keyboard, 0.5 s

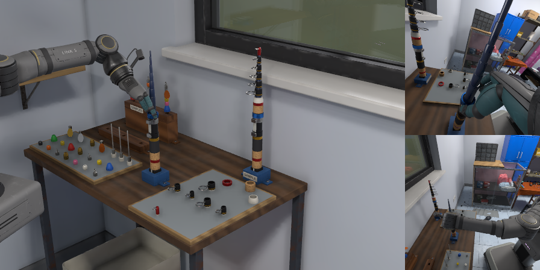R -146 541 1478, 43 89 16, 34 1 -94, 19, tips 12 17 104, 13 60 106, 5 37 52. Base. Camera 748, -1 38 92, 100 2 0

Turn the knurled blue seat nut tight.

> d2 f1 s3 q50 z5 thumb 0 -3 0 index 0 5 0 middle 0 -2 8
